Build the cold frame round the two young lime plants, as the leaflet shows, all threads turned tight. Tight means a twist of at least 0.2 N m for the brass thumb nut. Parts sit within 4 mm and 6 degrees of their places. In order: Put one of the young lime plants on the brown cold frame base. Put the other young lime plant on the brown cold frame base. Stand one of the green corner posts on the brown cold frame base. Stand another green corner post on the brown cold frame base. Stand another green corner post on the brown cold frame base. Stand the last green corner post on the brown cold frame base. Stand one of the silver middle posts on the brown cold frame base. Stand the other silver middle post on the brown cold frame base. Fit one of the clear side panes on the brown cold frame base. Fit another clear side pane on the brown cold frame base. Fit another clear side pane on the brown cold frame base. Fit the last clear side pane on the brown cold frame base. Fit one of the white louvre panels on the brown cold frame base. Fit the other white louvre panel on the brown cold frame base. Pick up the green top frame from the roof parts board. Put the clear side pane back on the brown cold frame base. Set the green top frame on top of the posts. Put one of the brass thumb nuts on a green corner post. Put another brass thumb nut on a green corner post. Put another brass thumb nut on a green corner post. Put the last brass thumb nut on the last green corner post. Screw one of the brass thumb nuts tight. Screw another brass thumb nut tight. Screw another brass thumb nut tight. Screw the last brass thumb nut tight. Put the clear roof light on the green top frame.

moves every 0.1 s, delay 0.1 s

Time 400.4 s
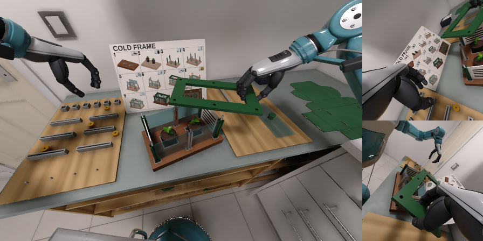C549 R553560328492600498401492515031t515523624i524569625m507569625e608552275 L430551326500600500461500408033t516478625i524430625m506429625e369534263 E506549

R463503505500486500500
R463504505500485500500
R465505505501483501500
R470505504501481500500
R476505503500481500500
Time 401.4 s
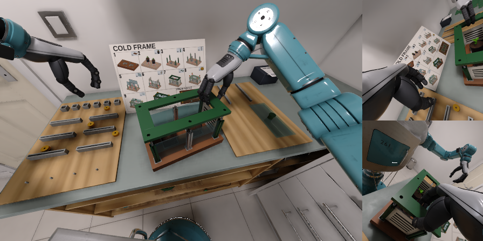C549 R526565331496600495408494462031t515523624i524569625m507569625e580548292 L430551326500600500461500408033t516478625i524430625m506429625e369534263 E506549

Rt504528492
hold
R500501499500500501500
R500506498500499501500
R500507499
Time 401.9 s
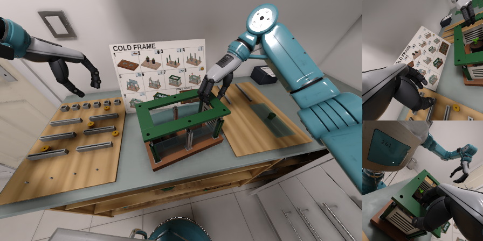C549 R526566331496600495408494461031t516523624i525569625m507569625e580549292 L430551326500600500461500408033t516478625i524430625m506429625e369534263 E506549

R500504500
hold
hold
R500500500499499501500
R500501500499498500500
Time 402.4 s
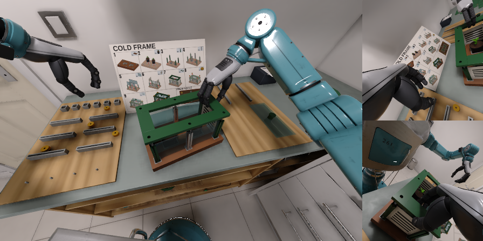C549 R526568331496600495408494461031t516523624i525569625m507569625e581550291 L430551326500600500461500408033t516478625i524430625m506429625e369534263 E506549

R500500500500498500500
hold
hold
hold
R500500500
R500502500e502498500
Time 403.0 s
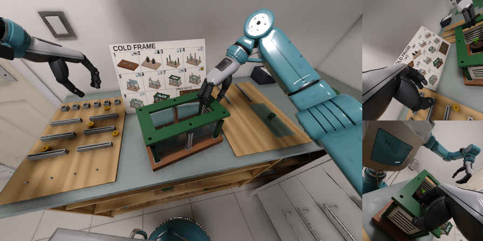C549 R526568331496600495409494459031t516523624i525569625m507569625e580550292 L430551326500600500461500408033t516478625i524430625m506429625e369534263 E506549

R500504500
R500505500
R499506500
R499506500
R500505499
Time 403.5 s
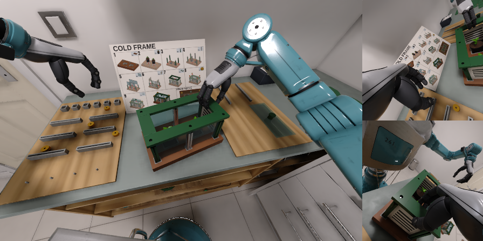C549 R526570331496600495409494459031t516523624i525569625m507569625e581550291 L430551327500600500461500408033t516478625i524430625m506429625e369534263 E506549

R500505499
R500505500
R500506501
R500505500
R500503500
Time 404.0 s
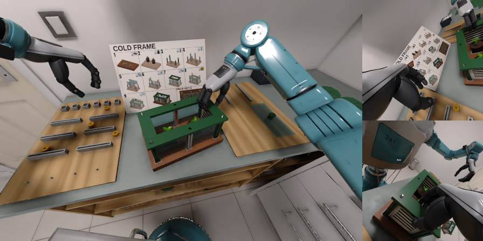C549 R526573331496600495409494459031t516523624i525569625m507569625e581552291 L430551327500600500461500408033t516478625i524430625m506429625e369534263 E506549

R500501500
hold
hold
R500500500500500500500t501517496i498491498m499491497 L500498498500504500500t500501500i499499500m500499500
R500499500t500503500i500498500m500498500 L501496495500509500500
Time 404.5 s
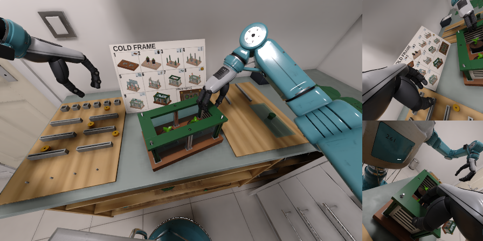C549 R526574331496600495409494459031t516523624i525569625m507569625e581553291 L430551327500600500461500408033t516478625i524430625m506429625e369534263 E506549

R500498500t500499500i500501500m500501500 L501497494500513500500
R500498500t500499500i500501500m500501500 L500500495500515500500
Rt500499500i500502500m500502500 L500508495499510500500
R500497500t500498500i500502500m500502500 L500516495499504500500
R500490500t500494500i500506500m500506500 L500529496500501500500
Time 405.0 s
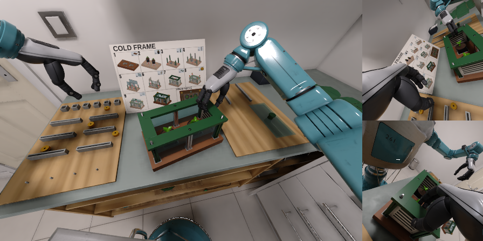C549 R526574331496600495409494459037t516520625i524572625m507572626e581552291 L430552324500600500443500418035t515478624i523429625m507428625e368534261 E506549

R500483500t500495500 L500540499
R501482499500502500500t500497500 L500547499
R503485499500506500500t499500500 L500550500
R507489497500512499500 L500551500
R511491496500516499500m500500499 L500551500
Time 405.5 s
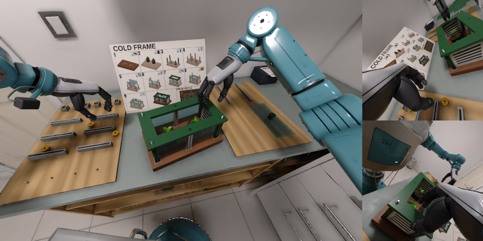C549 R527566331496600495407494464047t515516625i524577625m507577626e582549291 L430574323500600500443500418035t515478625i523429625m507428625e365538254 E506549

R517491494500518499500 L500548499
R521490492499519500500t500504500i499497500m500496500 L501543499
R526488490500519500500t500506500i499495500m500495500 L500533500
R531487488500519500500t500506500i500495500m500495500e536498479 L500522500
R536486486499518499500t500505499m500498499 L500510500
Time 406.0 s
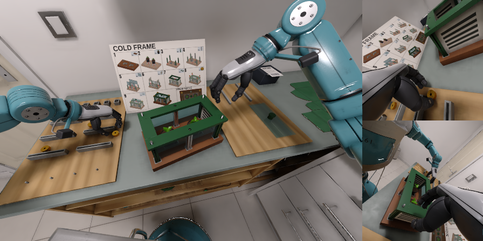C549 R536561327496600497400496494040t515519625i524575625m507574625e595551285 L430595323500600500443500418035t515478625i523429625m507428625e365541252 E506549

R539485484499518499500t501512497i500494499m499494498
R536487485500517500500t500501500i500499500m500499500
R532488487500517500500t500497501 L500500500
R529489489499517499500m500502501
R528490490499518499500
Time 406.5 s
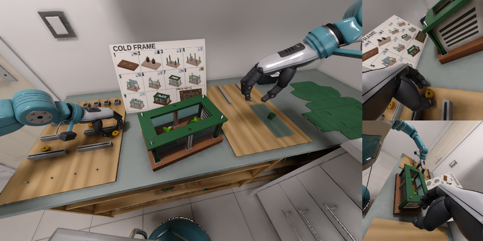C549 R554554320496600498404496526030t515525624i524570625m507570625e613549271 L430598323500600500443500418035t515478625i523429625m507428625e365541252 E506549

R527491490500519499500t500499500
R527490490500519499500
R527490489500518499500
R527490489500518500500
R527490489500518500500
